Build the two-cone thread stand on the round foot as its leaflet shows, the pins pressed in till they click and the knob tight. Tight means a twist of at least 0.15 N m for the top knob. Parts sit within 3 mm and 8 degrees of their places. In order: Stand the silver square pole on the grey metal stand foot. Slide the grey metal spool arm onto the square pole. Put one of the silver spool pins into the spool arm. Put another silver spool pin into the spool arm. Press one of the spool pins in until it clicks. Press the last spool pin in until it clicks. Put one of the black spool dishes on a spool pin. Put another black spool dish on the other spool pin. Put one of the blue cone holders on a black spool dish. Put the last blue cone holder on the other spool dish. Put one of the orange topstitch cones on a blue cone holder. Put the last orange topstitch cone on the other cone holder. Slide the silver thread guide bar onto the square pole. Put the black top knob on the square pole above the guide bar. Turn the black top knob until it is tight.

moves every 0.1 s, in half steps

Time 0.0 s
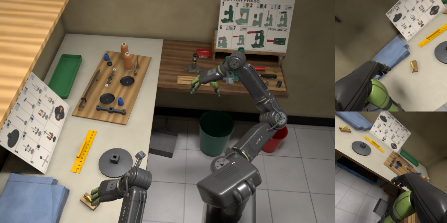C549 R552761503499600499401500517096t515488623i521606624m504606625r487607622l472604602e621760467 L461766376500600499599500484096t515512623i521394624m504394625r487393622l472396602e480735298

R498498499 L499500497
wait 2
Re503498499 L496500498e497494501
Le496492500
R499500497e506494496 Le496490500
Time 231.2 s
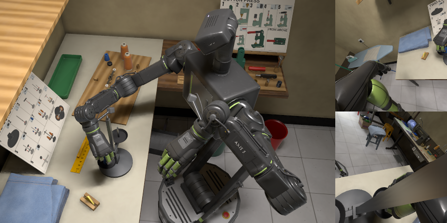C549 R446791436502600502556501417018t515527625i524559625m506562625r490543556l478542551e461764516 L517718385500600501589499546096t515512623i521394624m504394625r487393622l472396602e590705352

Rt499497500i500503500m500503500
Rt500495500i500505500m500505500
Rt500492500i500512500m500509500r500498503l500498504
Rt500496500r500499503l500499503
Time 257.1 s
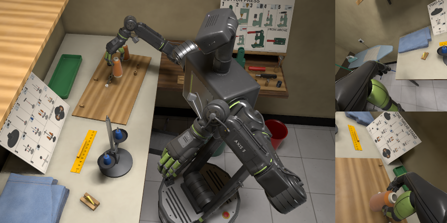C549 R440781579500600501413500451035t515520624i524570625m506571625r490543556l478541551e520774587 L517718386500600500589499546096t515512623i521394624m504394625r487393622l472396602e590705352

R470476392498464499500
R472476393497466501500
R471474395499466502500
R469474394499466502500
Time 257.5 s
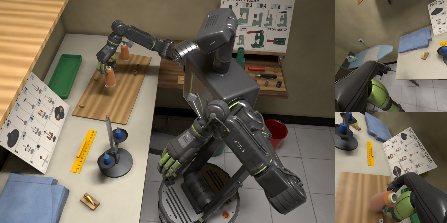C549 R434776556500600501429501430035t515520624i524570625m506571625r490543556l478541551e508768589 L517718385500600500589499546096t515512623i521394624m504394625r487393622l472396602e590705352

R469474394497464501500
R470472392497464501500
R469474394497466501500
R473476404497468501500
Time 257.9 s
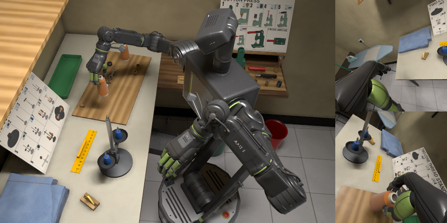C549 R427771530501600501453501412035t515520624i524570625m506571625r490543556l478541551e492755589 L517718385500600500589499546096t515512623i521394624m504394625r487393622l472396602e590705352

R476478417497472503500
R477478419497474503500e433500450
R475478410497472501500e422526421
R475476401499470502500e418526404
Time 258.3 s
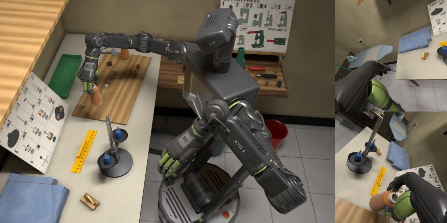C549 R423767515500600501470501405035t515520624i524570625m506571625r490543556l478541551e477752578 L517718385500600500589499546096t515512623i521394624m504394625r487393622l472396602e590705352

R473474395499466502500
R474472394499466502500
R478472393499466502500
R487472393499466502500
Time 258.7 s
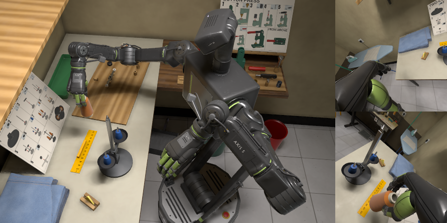C549 R417762489500600501498501400035t515520624i524570625m506571625r490543556l478541551e461753555 L517718385501600500589499546096t515512623i521394624m504394625r487393622l472396602e590705352

R498472394499466502500
R512470396500468500500
R528470399500472500500
R544472403499474502500
